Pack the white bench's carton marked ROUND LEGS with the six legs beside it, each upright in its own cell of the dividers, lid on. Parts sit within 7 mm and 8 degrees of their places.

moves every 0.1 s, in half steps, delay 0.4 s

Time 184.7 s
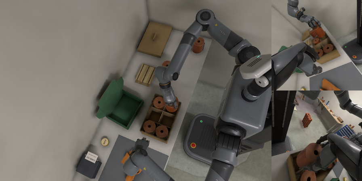C567 R511811356501600498526498403050t517502624i528591625m506545564r486542556e558736442 L469806285500600500478500403026t516475624i525432625m506432625r487460567e536759218

R510518504
R517516506
R514516506
R506516503
R500520500e494502494
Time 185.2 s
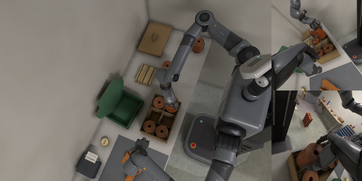C567 R512817357499600498527499404050t517502624i528591625m506545564r486542556e558739442 L469806285500600500478500403026t516475624i525432625m506432625r487460567e536759218

R499522499e490506493
R501512499
R503502500
hold
hold
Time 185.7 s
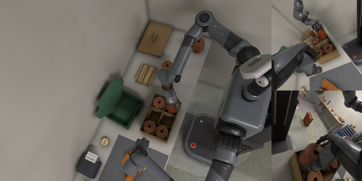C567 R514823357499600498527499404050t517501624i528591625m506545564r486542556e557741442 L469806285500600500478500403026t516475624i525432625m506432625r487460567e536759218

hold
hold
R500496500
R499496499
hold
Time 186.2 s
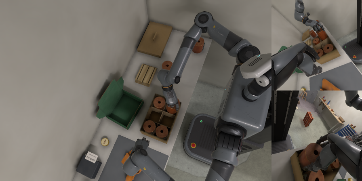C567 R514824357499600498527499404050t517501624i528591625m506545564r486542556e557741442 L469806285500600500478500403026t516475624i525432625m506432625r487460567e536758218

hold
hold
R497516497504500490500
R492536494507500482500
R490548493506500483500
R492550494501500490500
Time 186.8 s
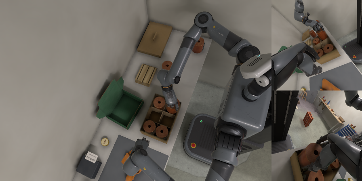C567 R513824357499600498527499404050t517501624i528591625m506545564r486542556e557741442 L469806285500600500478500403026t516475624i525432625m506432625r487460567e536758218

R496546499e486526483
R501542501
R504534501499500504500
R504526501500500506500
R503512500499500504500
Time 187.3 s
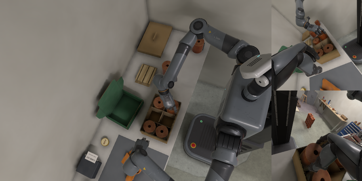C567 R512836356511599502527499404050t516501624i528591625m506545564r486542556e551750436 L469806285500600500478500403026t516475624i525432625m506432625r487460567e536758218

hold
hold
R500502500
R500498500
hold
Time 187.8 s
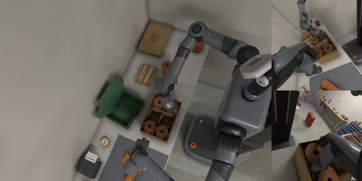C567 R512841356508600501527499404050t517501624i528591625m506545564r486542556e551752436 L469806285500600500477500403026t516475624i525432625m506432625r487460567e536758218

hold
hold
R500498500
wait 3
Rt501520500i498481500m500500499r500501500
R500500500t500509501i499491501
Rt501500500i500501500m500500501r500499500
Rt501499500m500500501r500499500
Rt500498500i500501500
Rt500498500i500502500
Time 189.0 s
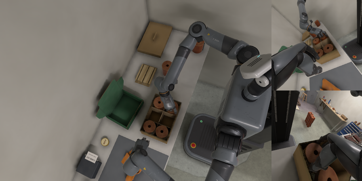C567 R512841356508600501527499404050t516501624i528592625m506545564r486543556e551752436 L469806285500600500478500403026t516475624i525432625m506432625r487460567e536759218

Rt500498500
Rt500499500
Ri500501500
hold
hold
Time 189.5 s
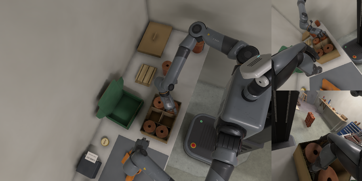C567 R512841356508600501527499404055t517498624i528594625m506545565r487542556e551752436 L469806285500600500478500403026t516475624i525432625m506432625r487460567e536759218

R503502500i500502500
R501504501
R501498501
R503490500
R501470501
R501452504501502501500i500502499
R501446521501506501500
R500450542500510500500i500499500e530464532
R497466568499516501500t500499500i500499500m500499504r500499504e543470539
